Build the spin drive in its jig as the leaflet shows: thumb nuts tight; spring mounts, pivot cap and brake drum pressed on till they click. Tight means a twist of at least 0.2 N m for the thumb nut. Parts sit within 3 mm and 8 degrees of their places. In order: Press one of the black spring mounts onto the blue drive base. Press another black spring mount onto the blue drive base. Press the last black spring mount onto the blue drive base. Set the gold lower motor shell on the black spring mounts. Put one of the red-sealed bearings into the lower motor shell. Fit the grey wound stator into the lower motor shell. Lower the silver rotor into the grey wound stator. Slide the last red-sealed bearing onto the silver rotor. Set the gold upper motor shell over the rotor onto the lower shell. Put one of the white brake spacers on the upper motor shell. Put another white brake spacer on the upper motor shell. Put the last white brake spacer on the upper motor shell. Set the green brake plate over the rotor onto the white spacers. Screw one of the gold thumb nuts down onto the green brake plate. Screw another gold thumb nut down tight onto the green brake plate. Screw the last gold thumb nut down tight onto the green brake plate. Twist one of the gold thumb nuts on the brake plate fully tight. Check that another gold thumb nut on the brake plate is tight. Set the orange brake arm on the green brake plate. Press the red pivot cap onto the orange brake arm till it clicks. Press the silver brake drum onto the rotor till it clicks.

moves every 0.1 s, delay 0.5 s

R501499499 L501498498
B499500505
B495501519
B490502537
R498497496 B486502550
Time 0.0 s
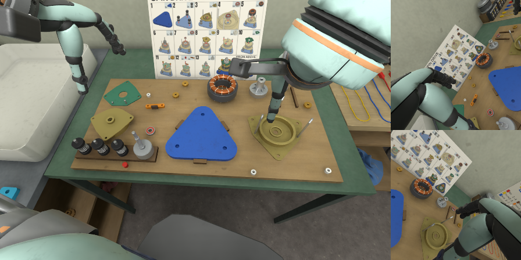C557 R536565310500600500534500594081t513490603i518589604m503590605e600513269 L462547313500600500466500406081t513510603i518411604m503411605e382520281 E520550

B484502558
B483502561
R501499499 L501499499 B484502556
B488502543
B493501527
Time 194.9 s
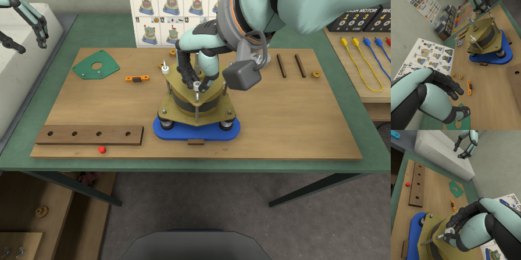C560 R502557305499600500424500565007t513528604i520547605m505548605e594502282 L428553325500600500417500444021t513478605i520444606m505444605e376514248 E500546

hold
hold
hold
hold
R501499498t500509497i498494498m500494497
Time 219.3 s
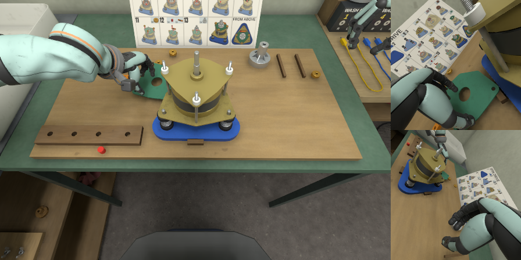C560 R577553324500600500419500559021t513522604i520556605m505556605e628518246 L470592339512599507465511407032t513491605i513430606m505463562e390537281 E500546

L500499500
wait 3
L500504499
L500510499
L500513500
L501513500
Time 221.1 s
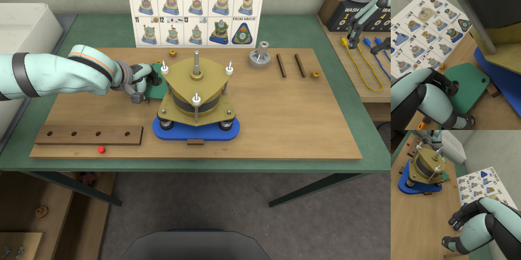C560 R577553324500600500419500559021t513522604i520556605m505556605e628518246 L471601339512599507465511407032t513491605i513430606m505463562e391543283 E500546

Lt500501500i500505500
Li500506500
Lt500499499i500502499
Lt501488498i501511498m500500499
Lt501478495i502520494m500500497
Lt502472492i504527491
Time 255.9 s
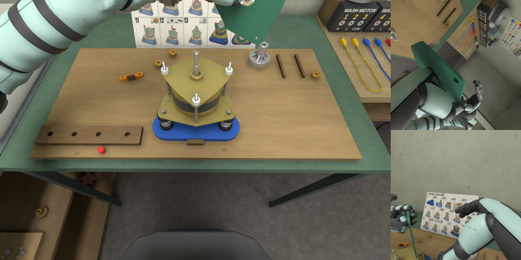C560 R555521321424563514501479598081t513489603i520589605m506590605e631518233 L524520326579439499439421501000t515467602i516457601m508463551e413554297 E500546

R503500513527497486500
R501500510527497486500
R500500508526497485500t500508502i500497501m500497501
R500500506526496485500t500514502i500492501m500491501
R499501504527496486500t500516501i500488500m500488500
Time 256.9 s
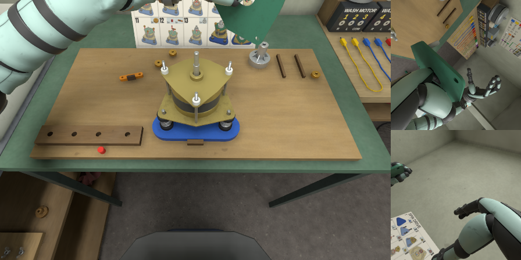C560 R559523339452553570458416535073t513498605i520582606m506584606e630519240 L524520326579439499439421501000t515467602i516457601m508463551e413554297 E500546

R495507490528495489500t500502500i500499500m500498500e498501509
R495508487527494489500t500501500i500499500m500498500e498501509
R494509484528494489500t501511498i500491499m500491499e500506508
R495511480529494491500t500498500i500498500m500499500e500508508
R496513477528493493500i500499500
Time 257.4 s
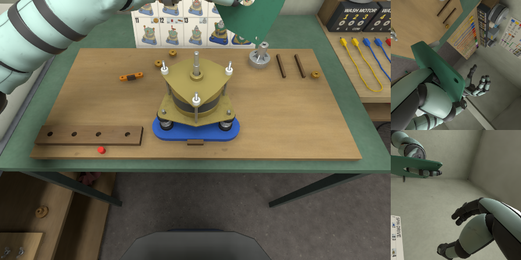C560 R558524339456523587436424488044t513511604i520569606m506567605e630521242 L524520326579439499439421501000t515467602i516457601m508463551e413554296 E500546

R497515474528492494500
R498516472529491495500
R500516472526492497500
R501515473522492499500
R501511478516493500500
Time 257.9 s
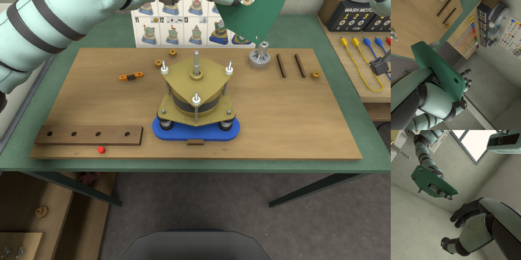C561 R556529330448485584428455447033t513518604i520565605m506563605e630523245 L524520326579439499439421501000t515467602i516457601m508463551e413553296 E500546

R501507485511496500500
R500503492506498500500
hold
hold
hold
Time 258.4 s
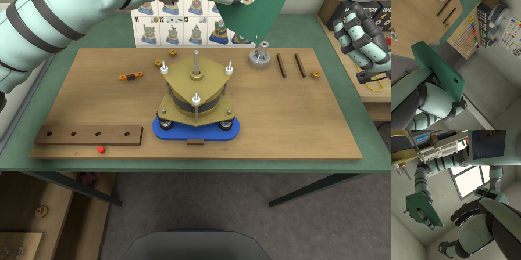C561 R556537315435453561436490424040t513513604i520566605m506565605e631527247 L524520326579439499439421501000t515467602i516457601m508463551e413553296 E500546

Lt501488495i502515492
hold
R498498499
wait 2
R499498499
Li502513494
R498498499t500503500i500497500m500497500
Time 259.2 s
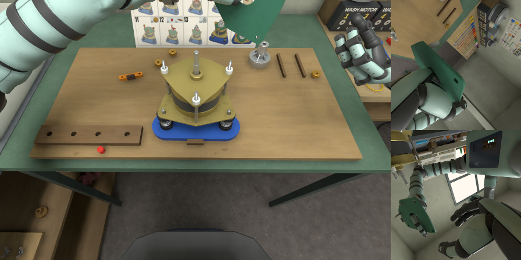C561 R556539312434449555438496422040t513513604i520566605m506565605e631528247 L524520326579439499439421501000t515467602i516458600m507463551e413553296 E500546

R493500498t500505500i500495500m500495500
R486503497i500495500
R478506497500500499500t500504500i500495500m500495500
R470506498499499498500t500504500i500496500m500496500
R466503501499499498500t500501500i500499500m500499500e492505522
R465499505499500498500t500507499i500496499m500497499e492503524
R471494508499500497500t500501500i500499500m500499500
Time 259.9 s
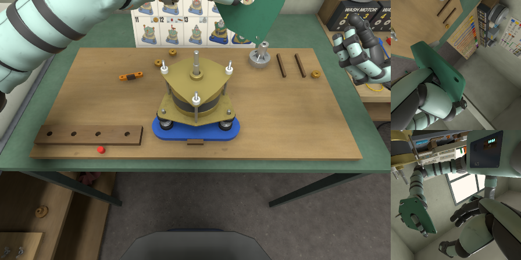C561 R555539312434449555438496422036t513515604i520563605m506563605e631529248 L524520326579439499439421501000t515467602i515457600m508463551e413553296 E500546

R478492509t500504499i500497499m500497499
R484490508499500499500t501511498i499494499m500494499
R487491507t500499500i500501500m500501500
R489491506t500497501
R491492505m500504501
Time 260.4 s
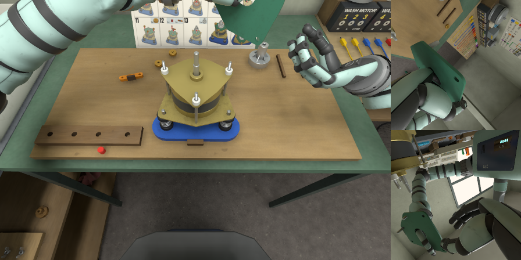C560 R539542314433451555438496421026t513520604i520558605m506558605e628531257 L524520326579439499439421501000t515467602i515457600m508463551e413554296 E500546

R494495503
hold
hold
hold
hold
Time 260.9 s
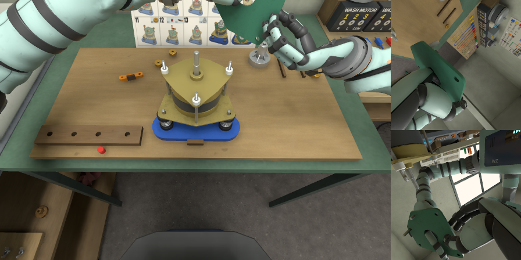C561 R530538319431453556439496421019t513524604i520556605m506556604e625532264 L524520326579439499439421501000t515467602i515457600m508463551e413553296 E500546

Rt500503500i500499500m500498500
R499498498t500505500i500496500m500496500
Rt500505500m500495500
Rt500505500i500496500m500495500
R499499498t500504500i500496500m500495500
Rt500504500i500496500m500495500
Rt500504500i500496500m500495500
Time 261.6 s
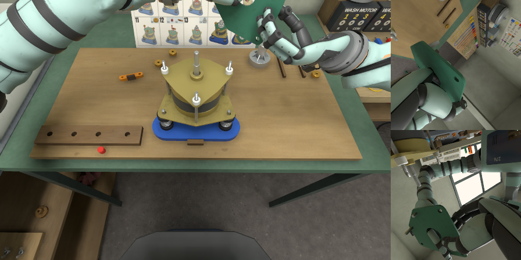C561 R529537320431453556438496421022t513523604i520557605m506557605e624532265 L524520326579439499439421501000t515467602i515457600m508463551e413553296 E500546

Rt500504500i500496500m500495500
Rt500504500i500496500m500495500
Rt499504500i500496500m500495500
Rt499505500i500496500m500500499
R499498499t499500500i500495500m500501499 Lt500487495i502513495
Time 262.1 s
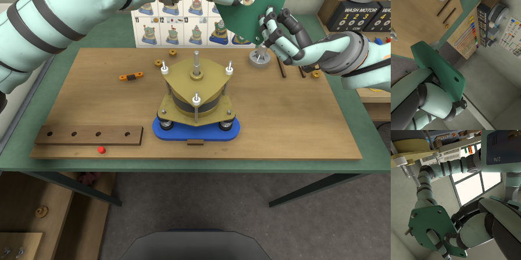C561 R529537319432453556438496421008t513529604i520551605m506549605e624532265 L524520326579439499439421501000t515467602i515457600m508463551e413553296 E500546

Rt501508497i499497499m499494498
Rt503522489i497490495m498487494
Rt505534480i496484491m498482490
R499498498500501500500t505535477i496483490m499481488
R499498498501502499500t506534478i497483491 L498499498500499501500
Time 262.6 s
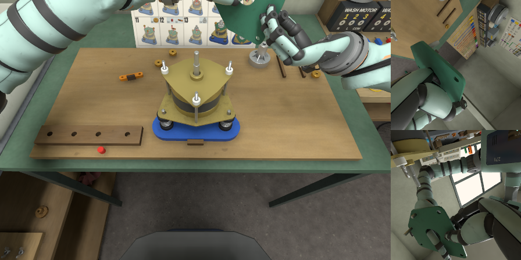C561 R529537319431453556438496421000t513533605i520546606m506546606e624532265 L524520326579439499439421501000t515467602i515457600m508463551e413553296 E500546

R498498497501503499500 L497499498
R498498497500503499500 L497499498t500490496i501511495m499500501
R499498498500503499500 L497499498t500497499i500504499
R499498497501503500500 L497499498501499501500t500501500i500499500m500500501
R499499497501503500500 L497499498t500501500i500499500m499500500
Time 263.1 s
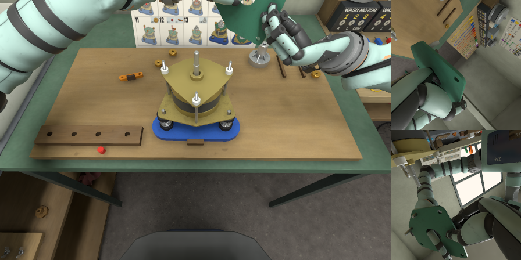C561 R529537319432453556438497422000t513535604i519545605m505544605e624532265 L524520326579439499439421501000t514467602i515456601m508463551e413553296 E500546

R500499498500503499500 L497499498500499501500
R500498498500503499500 L496499499i500501500
R499498497 Lt500503500i500499500
R499499497500503499500t503533479 L496499499501499501500t499511501i498491502m499500504
R500499497501503499500 Lt499511502i498490503m499498506
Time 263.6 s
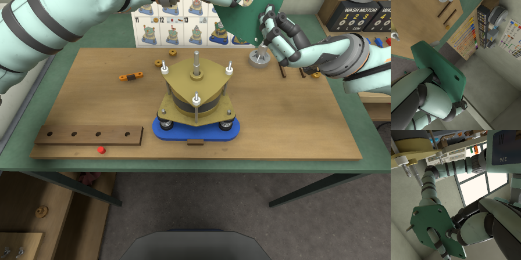C561 R528537319435453559433498425000t514536604i519545605m506544605e625531264 L524520326580440500440420500000t515468602i516454602m508464550e412553296 E500546

R499498497501503500500 L497498498500499501500t499512502i497484503m499500508
R499498498500503500500 L497498498t499505501i497489501m498499511
R499498498501503499500 L497499498t500508501i497486500
R498498498501503499500 L497499498t500503500i497493499m498499508
R498498498501503499500 L497499498500499501500t500507500i497491499m499497507
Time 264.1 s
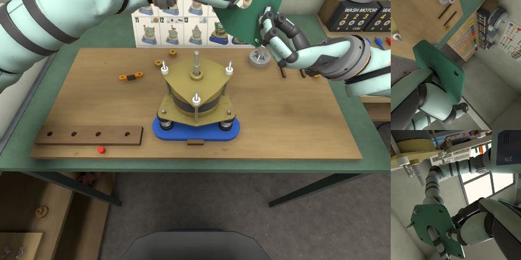C561 R528537319437454563430500429000t514535604i519545605m506544605e625531262 L523521326580440501440420499007t514474603i515446603m507464552e411552295 E500546

R498497498501503500500 L497500498t500506500m499497506
R498497498501503500500 L498500498500499500500t499507500i497495499m499497505
R498498498500503499500 L498499499t500506500
R498498498501503499500 L498499499t500505500i498499500m500498503
R498497498502503499500 L497499498500499501500t500505500i498500500m500499502
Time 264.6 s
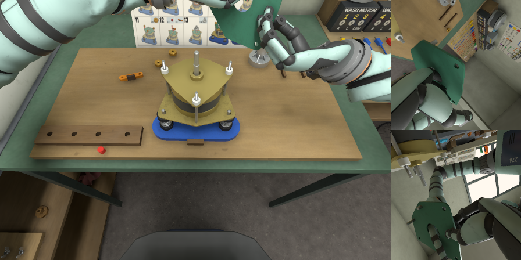C561 R528538318440454565426501433000t514535604i519546605m505543605e626531261 L521521326580440502440420499027t513485604i513426605m505464563e409552295 E500546

R498498498501503499500 Lt500504500i498501501m500499501
R498498498501503499500t501533479m498484489 L498499498499499500500t500505500i498500501m500499500
R499498498501503499500 L497499499499499500500i498502501m500499499
R499498498501503499500 Lt500505500i499502501
R498498498501503499500 L498498499500499501500t500503500m500500498
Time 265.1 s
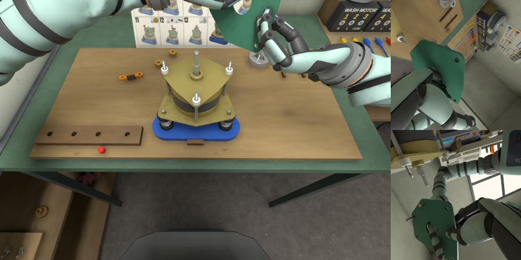C561 R527538318443454568422503437000t515535604i519546605m505543605e626530260 L521521326580440503440420498041t513494604i512417604m505463567e408551294 E500546

R498498498501503499500 L497498498t500504500i500500501m500500498
R499498498502504499500 L497498498500499500500t500503500m500500497
R499498498t500533480 L497498499m500499498
R498498498501502500500 Li500502501m500500498
R499498499500501500500 L499498499i500503501m500501499
